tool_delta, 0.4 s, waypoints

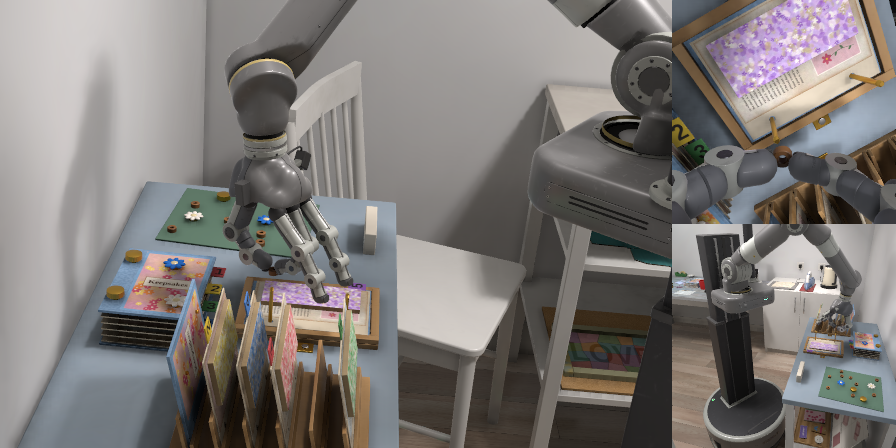R -32 761 1360, 12 99 -8, 83 -14 -55, 8, tips 0 -17 158, 30 100 173, 0 14 160, -30 100 173. Base. Camera 866, 3 45 89, 100 -7 0

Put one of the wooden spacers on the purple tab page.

R498495526500500500492t500503499i500501500m500495498r500501499 B500500500
